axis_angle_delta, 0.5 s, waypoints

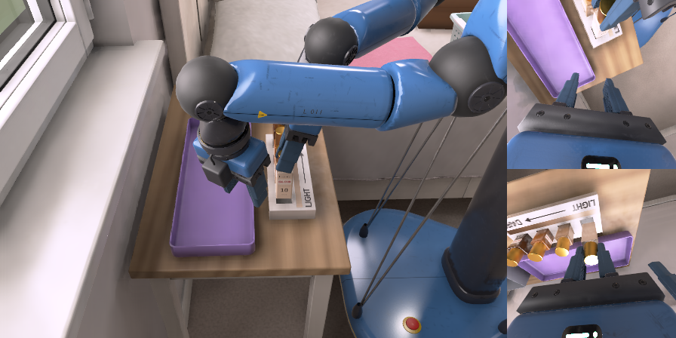R 434 121 125, 27 3 -96, 3 100 4, 25. L 505 216 147, -15 -22 -96, -82 57 0, 46. Base. Camera 486 694 626, 1 -74 -67, -100 1 -2

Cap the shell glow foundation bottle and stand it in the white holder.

right position: 0.0 0.0 -0.4; rotation: -0.83 0.35 0.43 2.3; gripper: 0.0
left position: 0.0 0.0 0.0
base: 0.0 0.0 0.0
